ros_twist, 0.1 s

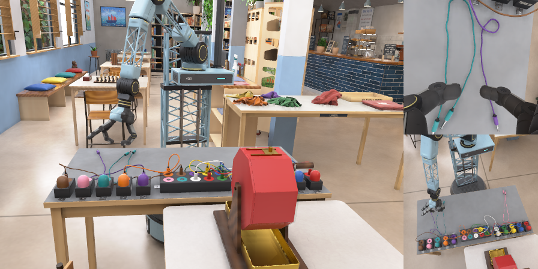R 524 -495 99, 23 -23 -94, -13 -97 20, 29, tips 0 -28 158, 30 125 157, 0 25 160, -30 125 157. Base. Camera 1984 -549 614, -91 29 -31, 30 95 4

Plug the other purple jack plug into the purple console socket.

twist: {linear: {x: -0.122, y: -0.087, z: -0.037}, angular: {x: 0.11, y: 0.49, z: 0.26}}
gripper: {position: 0.030}
thumb: {thumb_x: 0.000, thumb_y: 0.000, thumb_z: 0.000}
index: {index_x: 0.000, index_y: 0.000, index_z: 0.000}
middle: {middle_x: 0.000, middle_y: 0.000, middle_z: 0.000}
ring: {ring_x: 0.000, ring_y: 0.000, ring_z: 0.000}
cmd_vel: {linear: {x: 0.000, y: 0.000}, angular: {z: 0.00}}
